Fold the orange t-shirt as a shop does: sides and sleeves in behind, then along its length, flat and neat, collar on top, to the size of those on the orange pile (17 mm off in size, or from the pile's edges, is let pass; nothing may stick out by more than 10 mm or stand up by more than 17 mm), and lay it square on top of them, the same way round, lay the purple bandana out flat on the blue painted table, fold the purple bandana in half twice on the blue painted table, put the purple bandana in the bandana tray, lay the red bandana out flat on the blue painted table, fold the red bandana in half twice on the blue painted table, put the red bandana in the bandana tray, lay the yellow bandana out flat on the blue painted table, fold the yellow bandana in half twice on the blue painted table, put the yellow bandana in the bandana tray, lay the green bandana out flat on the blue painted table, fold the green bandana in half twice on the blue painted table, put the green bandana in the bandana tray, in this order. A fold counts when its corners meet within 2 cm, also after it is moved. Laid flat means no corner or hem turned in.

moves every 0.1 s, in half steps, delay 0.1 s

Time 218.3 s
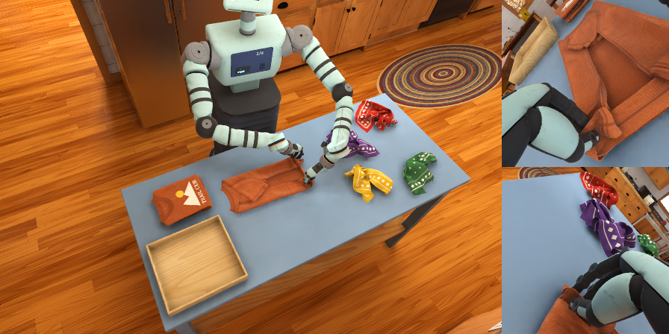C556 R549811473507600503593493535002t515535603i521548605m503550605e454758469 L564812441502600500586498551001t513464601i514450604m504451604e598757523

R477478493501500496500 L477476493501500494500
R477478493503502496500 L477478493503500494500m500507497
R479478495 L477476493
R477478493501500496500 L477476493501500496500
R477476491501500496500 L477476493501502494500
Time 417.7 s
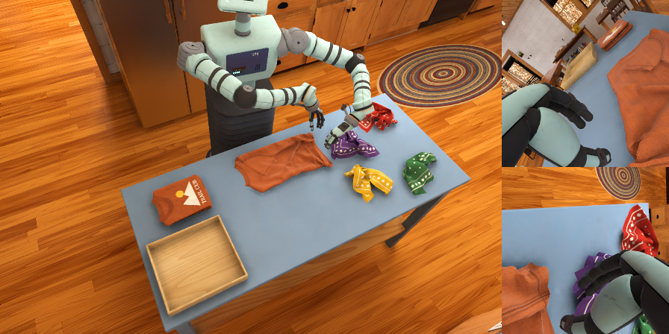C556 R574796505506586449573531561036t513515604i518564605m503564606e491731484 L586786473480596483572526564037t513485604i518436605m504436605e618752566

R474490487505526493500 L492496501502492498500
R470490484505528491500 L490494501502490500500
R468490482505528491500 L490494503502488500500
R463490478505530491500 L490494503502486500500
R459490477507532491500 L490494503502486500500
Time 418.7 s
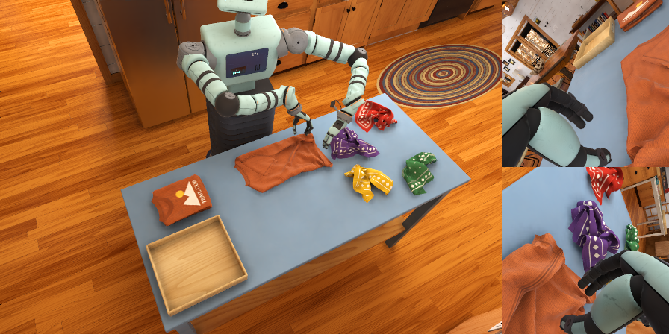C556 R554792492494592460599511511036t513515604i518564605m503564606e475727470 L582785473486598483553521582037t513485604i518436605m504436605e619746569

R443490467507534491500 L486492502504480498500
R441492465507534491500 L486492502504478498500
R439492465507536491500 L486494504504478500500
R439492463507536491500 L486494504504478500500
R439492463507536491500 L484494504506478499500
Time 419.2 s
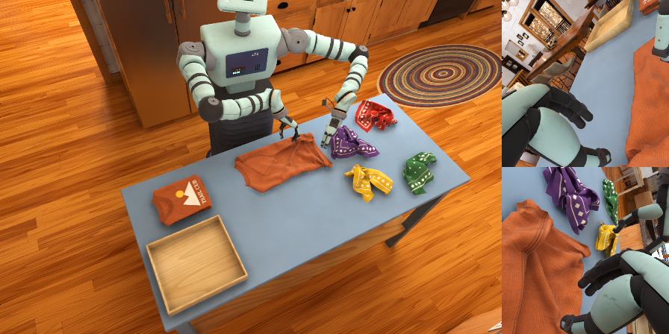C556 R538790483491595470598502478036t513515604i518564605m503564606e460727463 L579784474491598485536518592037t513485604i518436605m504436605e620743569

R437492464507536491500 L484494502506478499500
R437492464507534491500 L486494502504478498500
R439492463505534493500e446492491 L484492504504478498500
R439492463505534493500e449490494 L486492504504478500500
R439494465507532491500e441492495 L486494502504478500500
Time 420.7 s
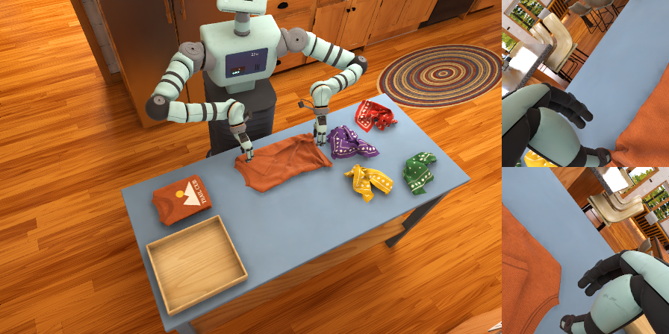C556 R493787455498600493546495411036t513515604i518564605m503564606e414725461 L570782475500600494479505598037t513485604i518436605m504436605e617746555

R468496484503516496500 L494494503502488498500
R472496485502514498500 L492496503502490500500
R478496489502510498500 L494496503502492500500
R483496492502508498500 L496496502502494500500
R487496494502506498500
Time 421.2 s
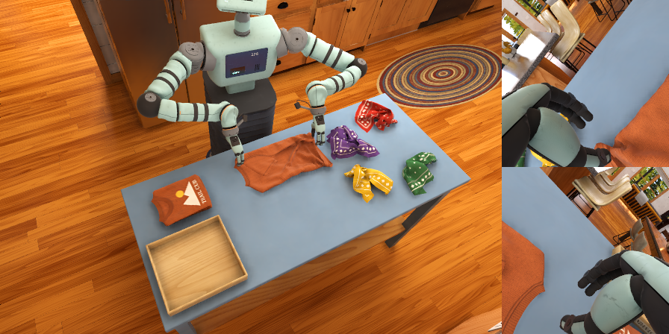C556 R486787451501600496534496406036t513515604i518564605m503564606e406724464 L569782475501600496470504595037t513485604i518436605m504436605e616747550

L498498500500498500500
R496496500
L498496502
hold
R500498502
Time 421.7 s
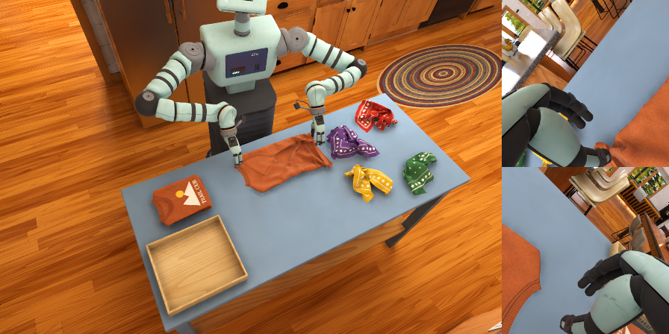C556 R484786450501600497532496405036t513515604i518564605m503564606e404723465 L568781475501600497469504595037t513485604i518436605m504436605e616747549

hold
hold
hold
R500498502 L500498502
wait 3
B494500505
B480500516
B465499527
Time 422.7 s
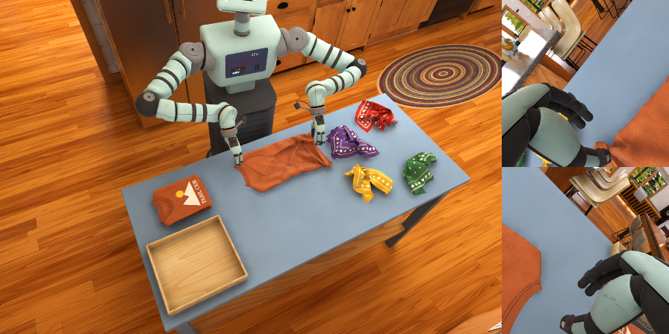C556 R485787450501600497533497406036t513515604i518564605m503564606e405723465 L569782476501600497468503595037t513485604i518436605m504436605e615747551

B456498534
B455498535
B462499530
B476499519
hold
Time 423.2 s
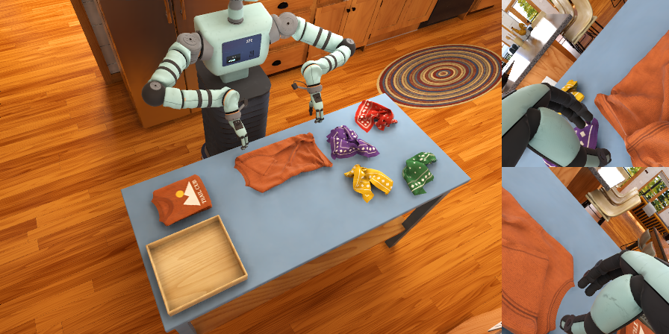C556 R490785474502600496543495410036t513515604i518564605m503564606e409723476 L570780509502600496458505590037t513485604i518436605m504436605e608746586

hold
R504504487
hold
hold
hold
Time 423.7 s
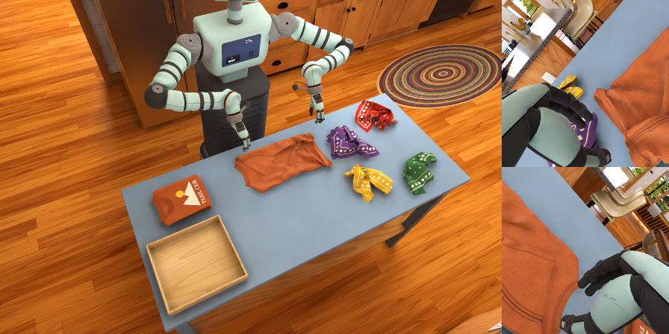C556 R491787471502600498544497410036t513515604i518564605m503564606e409723477 L571782508501600497456503590037t513485604i518436605m504436605e607747589

hold
hold
L501500496
hold
R499498504 L498498502
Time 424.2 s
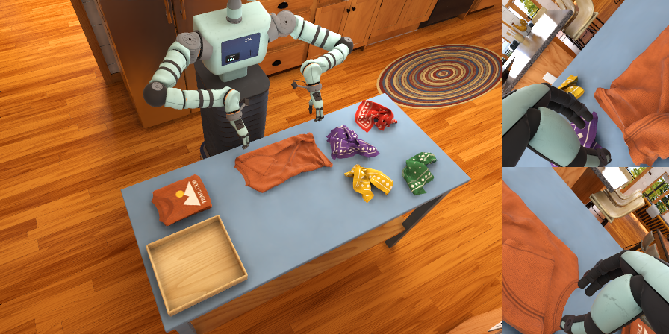C556 R491787473502600497544497410036t513515604i518564605m503564606e409723477 L570782509502600497456504590037t513485604i518436605m504436605e607747590

R499502504 L496504502
R500512502 L496516500
R502526502 L496528499
R504536500 L495540495
R506542499 L493550493
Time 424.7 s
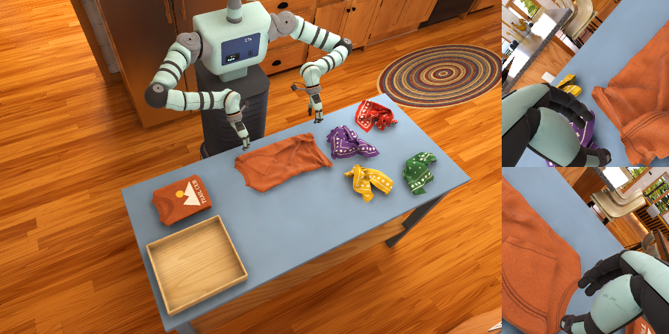C556 R491790473502600497544496410036t513515604i518564605m503564606e410726477 L570786509502600497456504590037t513485604i518436605m504436605e606749589

R506546499 L493554493
R506548501 L493558495
R506548501 L493560495
R506548501 L493556493
R506546501e518530502 L493552493
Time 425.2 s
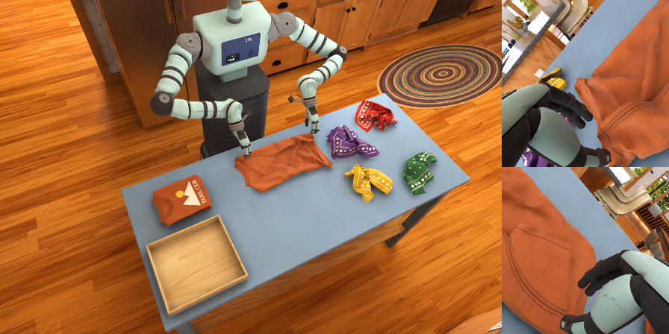C556 R493804472502600497544496410036t513515604i518564605m503564606e413736477 L569802507502600497456503590037t513485604i518436605m504436605e603760589

R506540499500502500500 L493546495
R504530500 L496536497
R502520502 L498524498
R500510502 L498514500
R498502502
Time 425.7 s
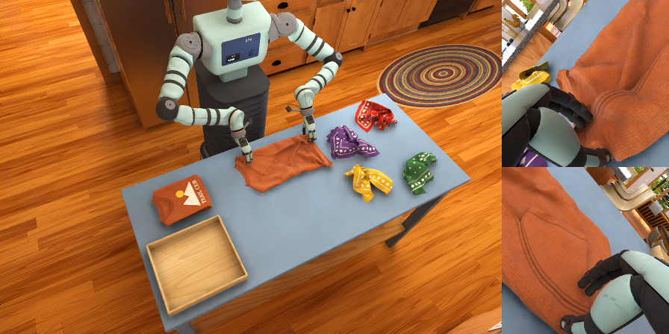C556 R495814472501600497544497410036t513515604i518564605m503564606e416743477 L567814505501600497456503590037t513485604i518436605m504436605e599766589

hold
Rt500499500
R500498500
L498498502
hold
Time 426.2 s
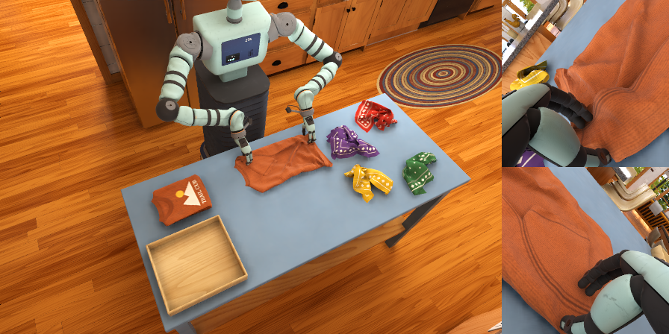C556 R495815472502600497544497410037t513515604i518564605m503564606e417743477 L567815505502600497456504590037t513486604i518436605m504436605e599767589

R498500502 L498500502
R498502502 L498502500
R498504500t500500501 L498504500
R498506500
R500506502 L500502502
Lm500500501
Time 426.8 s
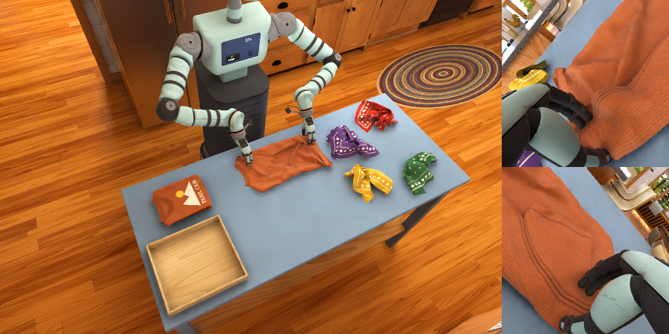C556 R495816472502600497544497410037t513514605i518564605m503564605e417744477 L567816505502600496456504590037t513485604i518436605m504436605e598767589

R498504500
L500504500
hold
hold
Rt500500499
L498502502
Ri501500500 Li500500501
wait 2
Lm499500500
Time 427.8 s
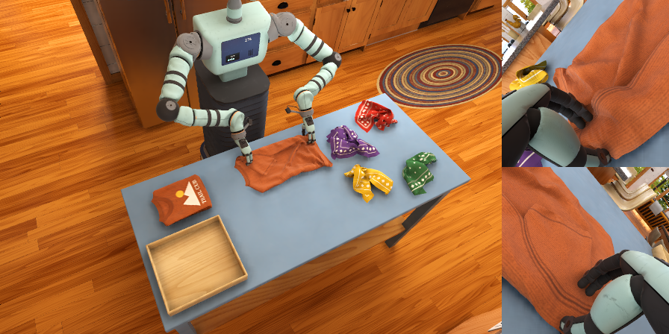C556 R495816472502600497544497410037t513514604i518564605m503564605e417744477 L567816505502600496456504590037t513486604i518436606m504436605e598768589

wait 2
Rt500500501 L500502500t500499500i500503499m500501500
R500502500t500507500i499495500m500497500 Lt500493500i500506499m501502500
R500504498t501516497i499490498m500494498 L502504498t501486498i500510498m501505499
R502504498t502526493i499483496m500491497 L502502498t502477494i500516496m501508498
Rt502527491i499482495m500490497 L500502498t502474491i500519495m500510498
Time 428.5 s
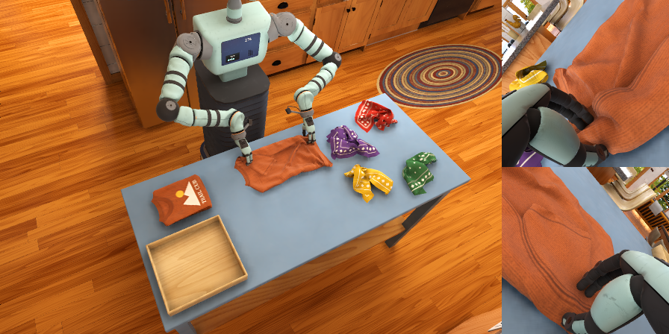C556 R495816472502600497544497410025t513522603i517558605m503560604e417744477 L568816504502600496456504590025t513478604i517441605m504439604e598768589

R500502500t502518494m500492499 L500502498t501482493
R500500498i500490497m500493499 L500500500t501489496m500506499
R500502498t501508498i500491498m500495500 L500502500t500492498i499509498m500503500
L502502498m500504500
R502502498t500507498i500492498m500496500 L502502498
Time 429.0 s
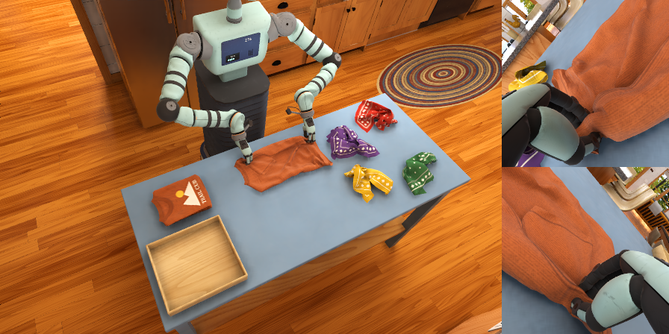C556 R495816471502600497544496410003t514535600i517550603m503552603e417744477 L568816503502600496456504590005t514466601i518450603m504447603e598768589

R501504496t500508498i500491498 L502504498t501490496i500510497m500504499
R501504496i500492498 L504504498m500504499
Rt501514495i500488496m501494499 L503504496t502484493i500513495m500505498
R501504496t502518492i499486494m501493498 L503504496t502482492i499515494m500506498
R501504496t502519491m500492497 L503506496t502481492
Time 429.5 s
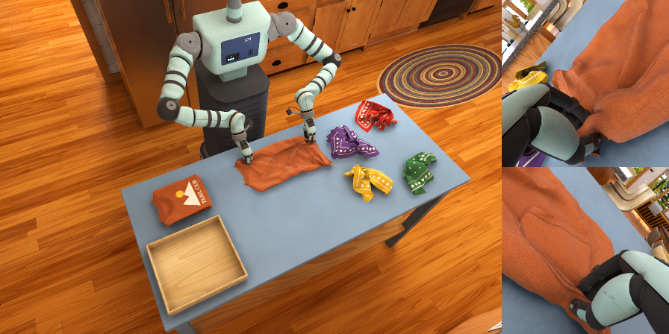C556 R496816470502600497544496410002t514534602i518548604m504549604e417744477 L568816503502600496456504590004t514467602i518451604m504450603e598767588

R501504496t501520491i499485494 L503504496m500506498
R501504496m500493497 Lt502480491i499515494
Ri501484493 Lt502480491i499516493m500506498
Rt502521490m501492497
R500502500i498483493 L500504500t501479491m501506498
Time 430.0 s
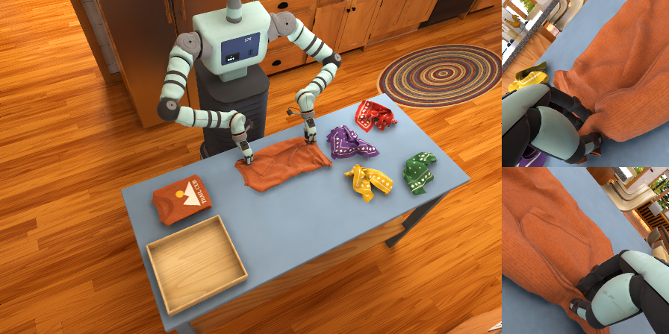C556 R496816469502600497544496410001t515534602i521548605m503548604e418744477 L569816502502600496456504590003t515467602i521452604m503451604e598767587

Ri494485494
Ri493487494m500491496 L500502500t501478490m501507497
Rt502523489i494486493 Li495515494
Ri498484492
Li495516493
